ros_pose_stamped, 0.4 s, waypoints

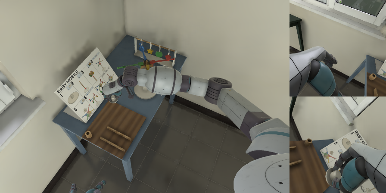R 839 -155 205, 14 -15 -98, 70 71 0, 18, tips 21 38 153, 34 78 155, 9 75 153. L 547 262 223, 43 -54 -72, -63 -75 19, 119, tips 21 14 152, 30 -130 154, 6 -130 154. Base. Camera 248 224 1251, 36 -41 -84, -73 -68 2
right_pose: {position: {x: 0.8393, y: -0.1547, z: 0.2050}, orientation: {x: 0.378, y: 0.920, z: -0.040, w: 0.095}}
right_gripper: {position: 0.0179}
right_thumb: {thumb_x: 0.0210, thumb_y: 0.0381, thumb_z: 0.1528}
right_index: {index_x: 0.0342, index_y: 0.0779, index_z: 0.1553}
right_middle: {middle_x: 0.0088, middle_y: 0.0749, middle_z: 0.1533}
left_pose: {position: {x: 0.5471, y: 0.2623, z: 0.2226}, orientation: {x: 0.883, y: -0.284, z: 0.312, w: 0.207}}
left_gripper: {position: 0.1190}
left_thumb: {thumb_x: 0.0214, thumb_y: 0.0135, thumb_z: 0.1519}
left_index: {index_x: 0.0299, index_y: -0.1296, index_z: 0.1536}
left_middle: {middle_x: 0.0058, middle_y: -0.1301, middle_z: 0.1545}
base: {forward: 0.0000, left: 0.0000, turn_left: 0.000}

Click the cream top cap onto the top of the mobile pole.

right_pose: {position: {x: 0.8329, y: -0.2400, z: 0.2662}, orientation: {x: 0.380, y: 0.920, z: -0.042, w: 0.091}}
right_gripper: {position: 0.0023}
right_thumb: {thumb_x: 0.0250, thumb_y: 0.0557, thumb_z: 0.1477}
right_index: {index_x: 0.0323, index_y: 0.0649, index_z: 0.1513}
right_middle: {middle_x: 0.0086, middle_y: 0.0707, middle_z: 0.1519}
left_pose: {position: {x: 0.5467, y: 0.2620, z: 0.2222}, orientation: {x: 0.883, y: -0.284, z: 0.311, w: 0.206}}
left_thumb: {thumb_x: 0.0213, thumb_y: 0.0135, thumb_z: 0.1519}
base: {forward: -0.0001, left: 0.0000, turn_left: -0.001}
